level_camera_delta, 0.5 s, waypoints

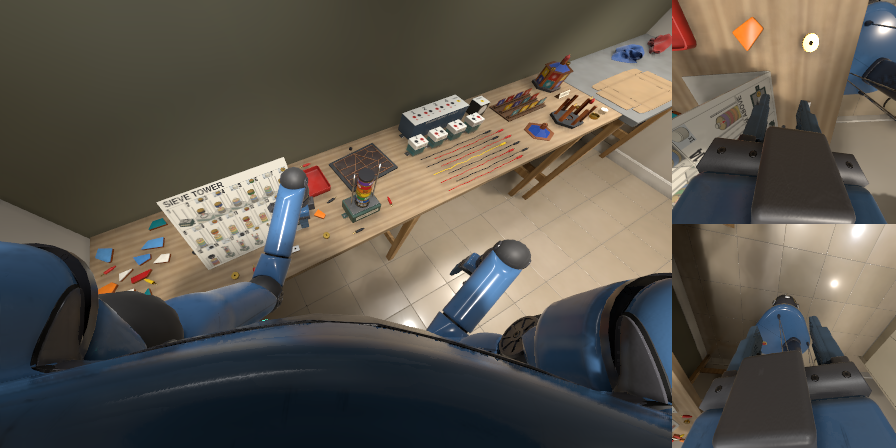R 429 741 200, 0 100 0, 73 0 -68, 69. L -119 723 420, 0 100 1, 22 1 -98, 40. Base. Camera 840, 0 87 48, 100 0 0

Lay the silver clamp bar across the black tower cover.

L412551416499487500500 B500500500
